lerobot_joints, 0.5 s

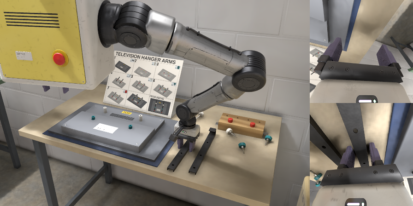R joints 34 67 -93 109 42 -50 76, 266 -369 814, 0 0 -100, 24 97 0, 41. L joints 73 59 -109 115 66 -64 63, 400 299 959, 0 0 -100, 0 100 0, 94. Torso joints 503. Base. Camera -749 -486 1531, 87 22 -45, 24 -97 -1
{"right_j1.pos": 33.8, "right_j2.pos": 66.7, "right_j3.pos": -93.3, "right_j4.pos": 109.4, "right_j5.pos": 41.6, "right_j6.pos": -50.2, "right_j7.pos": 75.5, "right_grip.pos": 43, "left_j1.pos": 72.6, "left_j2.pos": 59.3, "left_j3.pos": -109.0, "left_j4.pos": 114.8, "left_j5.pos": 65.6, "left_j6.pos": -64.0, "left_j7.pos": 62.8, "left_grip.pos": 100, "t1.pos": 502.9, "forward.pos": 0.0, "left.pos": 0.0, "turn_left.pos": 0.0}

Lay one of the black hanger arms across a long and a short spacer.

{"right_j1.pos": 33.8, "right_j2.pos": 66.8, "right_j3.pos": -93.3, "right_j4.pos": 109.5, "right_j5.pos": 41.6, "right_j6.pos": -50.2, "right_j7.pos": 75.5, "right_grip.pos": 1, "left_j1.pos": 72.6, "left_j2.pos": 59.3, "left_j3.pos": -109.0, "left_j4.pos": 114.8, "left_j5.pos": 65.6, "left_j6.pos": -64.0, "left_j7.pos": 62.8, "left_grip.pos": 100, "t1.pos": 502.9, "forward.pos": 0.0, "left.pos": -0.2, "turn_left.pos": 0.0}
